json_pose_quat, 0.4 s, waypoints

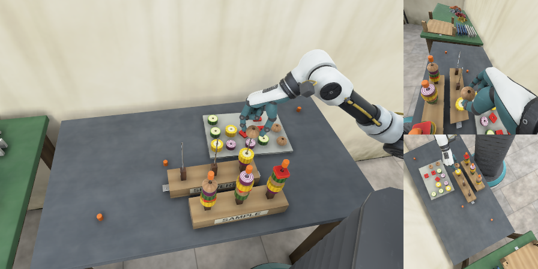R 418 -236 251, -6 34 -94, 98 17 1, 21, tips 15 22 124, 15 70 125, 6 44 65, -10 42 58, -22 41 53. Base. Camera 327 265 791, 29 -58 -76, -87 -48 4
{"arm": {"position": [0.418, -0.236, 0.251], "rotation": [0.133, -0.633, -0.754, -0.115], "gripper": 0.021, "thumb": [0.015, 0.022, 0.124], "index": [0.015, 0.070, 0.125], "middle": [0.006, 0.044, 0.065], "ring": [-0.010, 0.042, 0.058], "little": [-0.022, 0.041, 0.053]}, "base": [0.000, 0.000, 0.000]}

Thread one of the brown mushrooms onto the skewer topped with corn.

{"arm": {"position": [0.418, -0.236, 0.221], "gripper": 0.006, "thumb": [0.016, 0.027, 0.123], "index": [0.015, 0.065, 0.124], "middle": [0.006, 0.044, 0.066]}}
